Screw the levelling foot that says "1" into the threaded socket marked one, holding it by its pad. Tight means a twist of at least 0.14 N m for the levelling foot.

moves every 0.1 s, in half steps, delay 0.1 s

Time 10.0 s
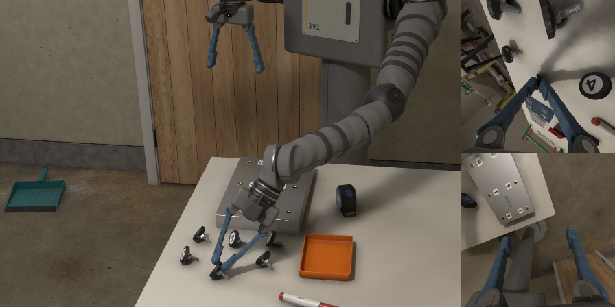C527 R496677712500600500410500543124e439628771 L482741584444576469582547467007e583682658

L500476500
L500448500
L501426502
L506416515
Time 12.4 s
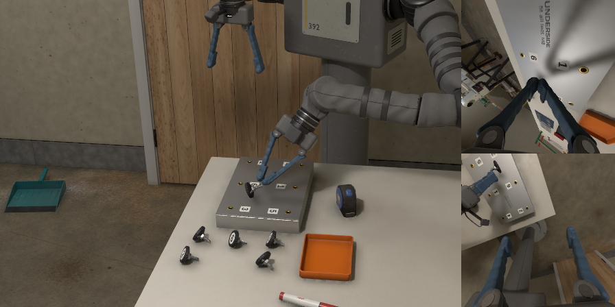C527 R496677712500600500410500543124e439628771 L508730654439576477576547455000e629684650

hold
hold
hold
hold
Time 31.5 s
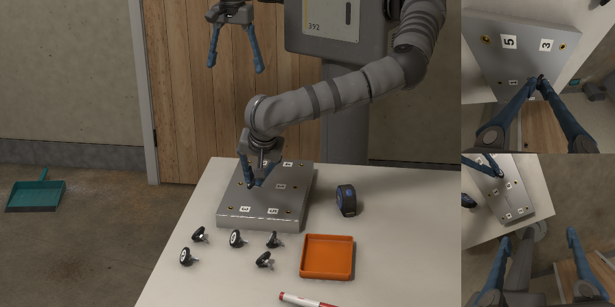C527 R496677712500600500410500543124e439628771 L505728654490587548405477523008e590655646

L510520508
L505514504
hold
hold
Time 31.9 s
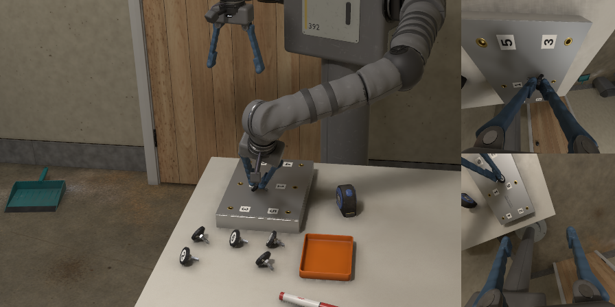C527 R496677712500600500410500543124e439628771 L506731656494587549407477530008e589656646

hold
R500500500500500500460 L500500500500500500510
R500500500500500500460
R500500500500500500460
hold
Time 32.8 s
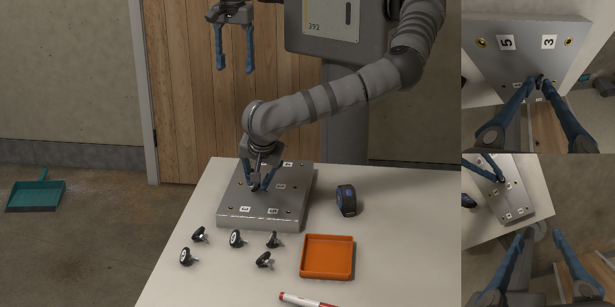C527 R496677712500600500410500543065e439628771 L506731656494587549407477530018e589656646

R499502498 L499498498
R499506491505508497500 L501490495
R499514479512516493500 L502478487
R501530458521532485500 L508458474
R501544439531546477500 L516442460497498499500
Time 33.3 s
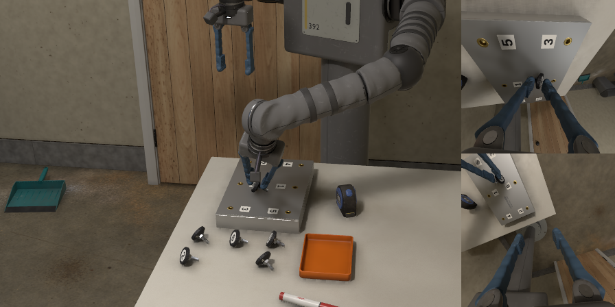C527 R496677711501600502411500546065e439629770 L506730655494587549407477530018e589655646

R502558420539558468500 L541434448491490496500
R502566408541566464500 L567432437484484493500
R503572403540570458500 L598438431476476491500
R506576399535572454500 L621442426470470488500
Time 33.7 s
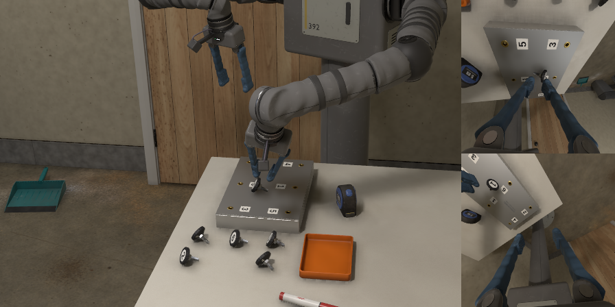C527 R496685700520596518428502569065e443636760 L512720648494589545406480527018e594648644

R505578397531574450500e533616457 L635446423467466487500e642448481
R504582396526574445500 L640446422466464485500
R502584392520574444500 L642448421466464485500
R502588392514574441500 L643446423466464485500
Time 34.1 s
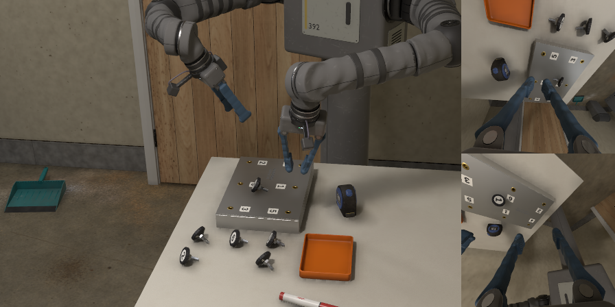C527 R497697684552582522460501592065e448653751 L532711636493596528401489513018e616640640

R501590395508572442500 L641448424468464484500
R502592401504568447500 L632452429470466485500
R501590418500556456500 L607462442475472489500
R503584438500542468500 L579472456481480491500
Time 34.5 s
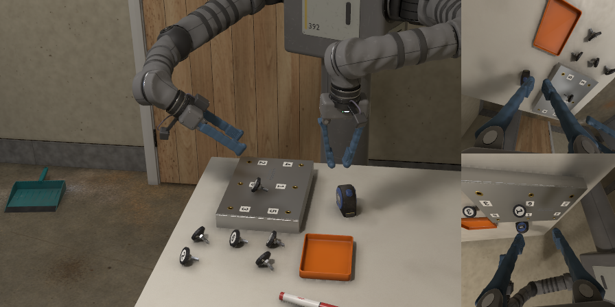C527 R497711667580560501498501600065e455672749 L554703623496600508400497494018e636632642

R504568463498526480500 L546482475
R505550481 L522490487
R504528491
R502514496
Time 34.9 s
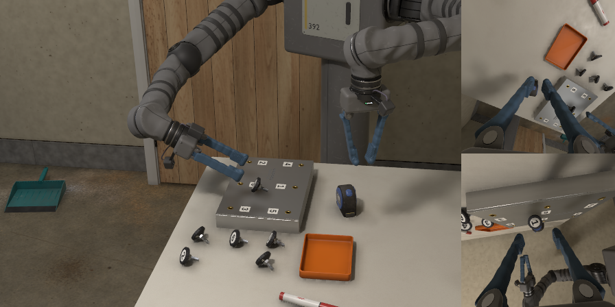C527 R498723659587548486516499599065e460682749 L564699618499600500401499486018e643630644

hold
hold
hold
hold
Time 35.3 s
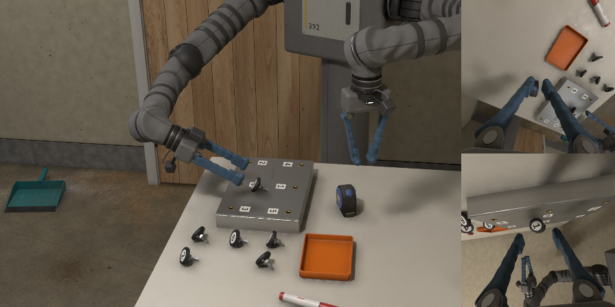C527 R498724659587547485517500598065e461683749 L564699618500600500401500485018e643630644

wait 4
R508508498
R516516495
R526528494500498500500
R532536491
R533536492
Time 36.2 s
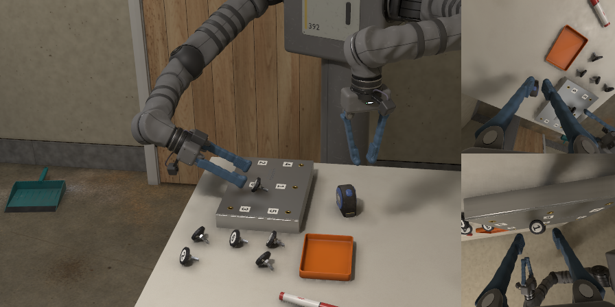C527 R500726658587547485517500599065e462684749 L564699618500600500401500486018e643630644

R531530493
R526522496
R519516496
hold
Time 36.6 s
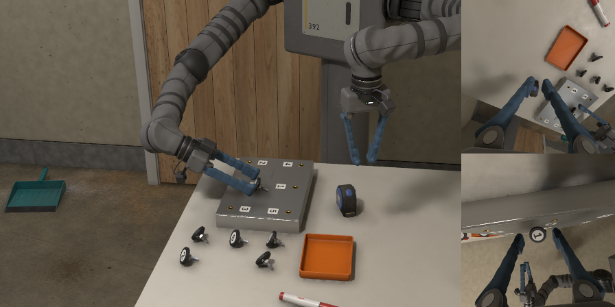C527 R505731657587547486516500599065e465687747 L564699618500600500401500486018e643630644

R506504499
hold
hold
hold
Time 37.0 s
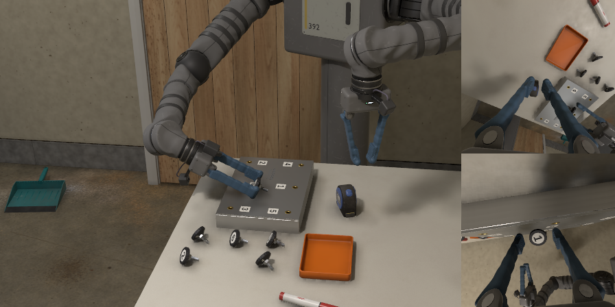C527 R506733657587547486516500599065e466687747 L564699618500600500401500486018e643630644

R500500500500500500467
hold
hold
hold
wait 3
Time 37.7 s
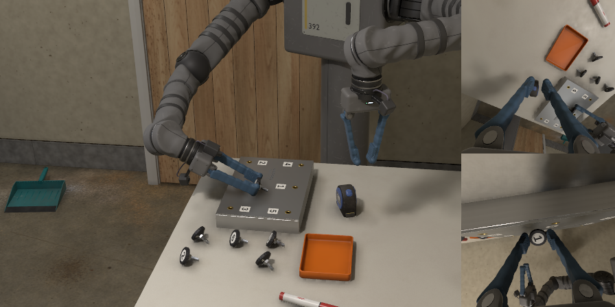C527 R506733657587547486516500599039e466687747 L564699618500600500401500486018e643630644

hold
R500498500
R500486500500500500490
R502472499499496503500
R508456502500486512500
R518448503500474523500
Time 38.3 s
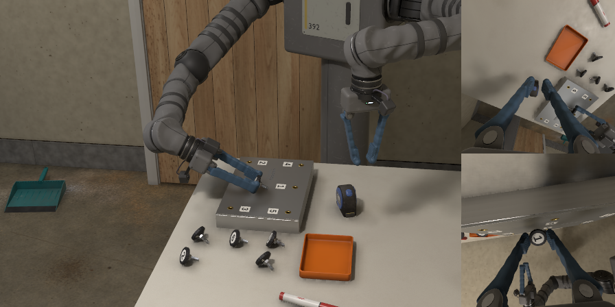C527 R506730657587548486516500599038e465687747 L564699618500600500401500486018e643630644

R532452507499458538500
R539464507497444550500
R544474507495436559500
R542480508490432562500
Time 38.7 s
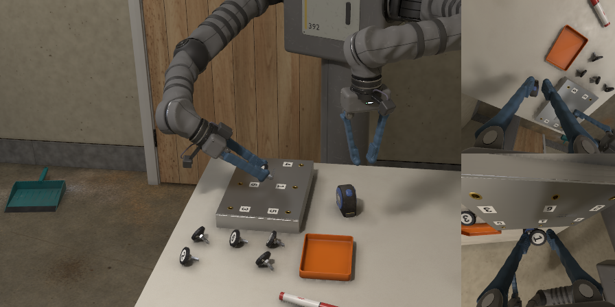C527 R512723658576565504492502600038e466676740 L564699618500600500401500486018e643630644

R541484506484430560500
R542486505479430559500e549426446
R544488504473430557500
R543492502467430554500
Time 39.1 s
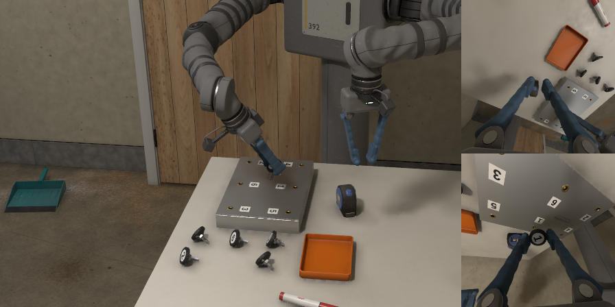C527 R518721659545587521455502589038e474661728 L564699618500600500401500486018e643630644

R544494500462430550500
R543498498459432545500
R540506497461440537500
R534514499466450529500
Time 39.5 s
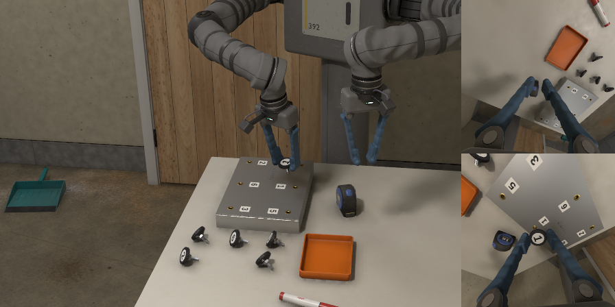C527 R525720659512598513424501565038e478653724 L564699618500600500401500486018e643630644

R524520497476466519500
R515520498486480508500
hold
R503508501
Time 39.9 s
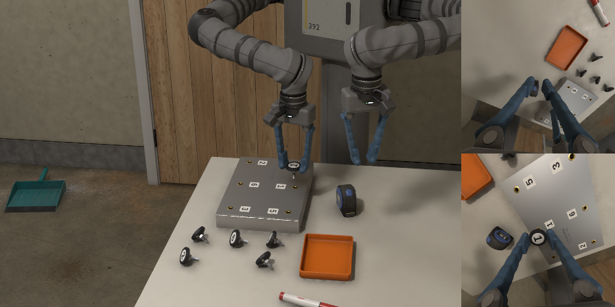C527 R529723658500600501413500550038e478651724 L564699618500600500401500486018e643630644

hold
hold
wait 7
R500502500499500503500
R500504500
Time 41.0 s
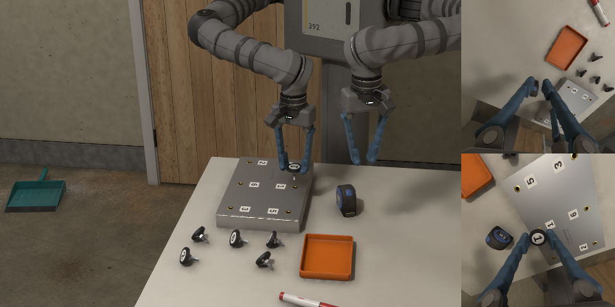C527 R529724659501600500413500549038e478652724 L564699618500600500401500486018e643630644

R501508502
R500510504
R501512506498500501500
R501512506
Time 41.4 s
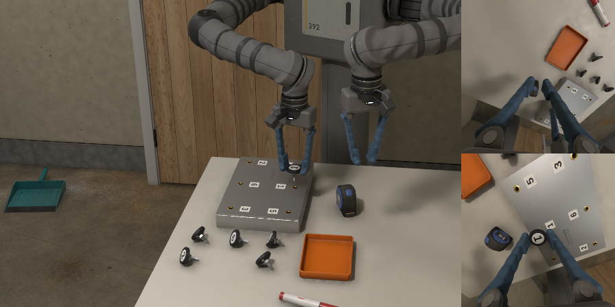C527 R529725659499600500413500549038e478652724 L564699618500600500401500486018e643630644

R500512504
R500512504
R500512504
R500512504498500501500e499514503
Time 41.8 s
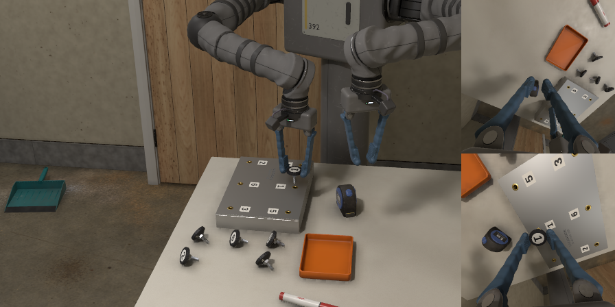C527 R529726660499600499413500549038e477654724 L564699618500600500401500486018e643630644

R502514503
R501514502
R500514500
R500514500
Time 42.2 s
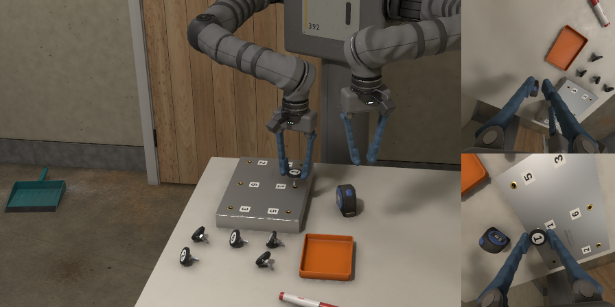C527 R530729660499600499413500549038e477656725 L564699618500600500401500486018e643630644

R500514500
R500514500
R500512500
R499510498
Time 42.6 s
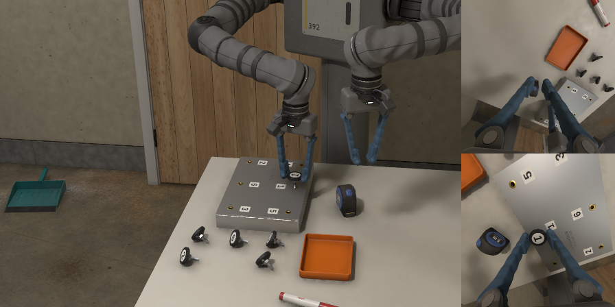C527 R530731660499600499413500549038e477657725 L564699618500600500401500486018e643630644

hold
hold
R500502500
R500504500
hold
R500506500
R500508500
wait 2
R500506500500516500500
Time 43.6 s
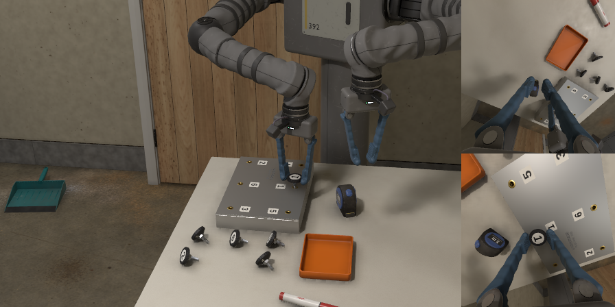C527 R530732660499600499413499549038e478658725 L564699618500600500401500486018e643630644

R500506500500534500500
R500506500500558500500
R500504500500582500500e505526501
R500504500500608500500e508534502
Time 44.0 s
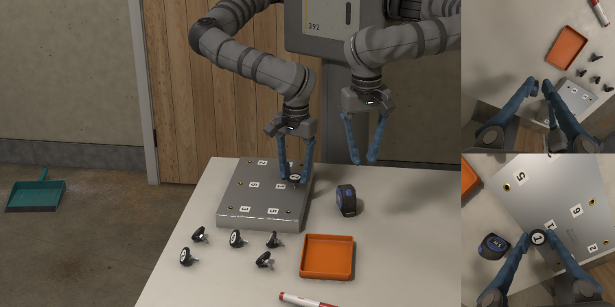C527 R530732660498600499421499561038e478658725 L564699618500600500401500486018e643630644

R500502500500628500500e511538503
R499502498500640500500e511540503
R499502498500646500500e510530501
R499502498502650499500e507518500
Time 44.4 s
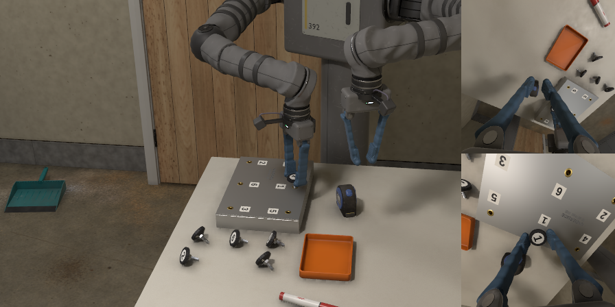C527 R530732660498600500473500596038e479663725 L564699618500600500401500486018e643630644

R499500498502650499500e504508500
R499502498500650500500e503504501
R499502498500650500500e503506501
R497502499500650500500e499504503
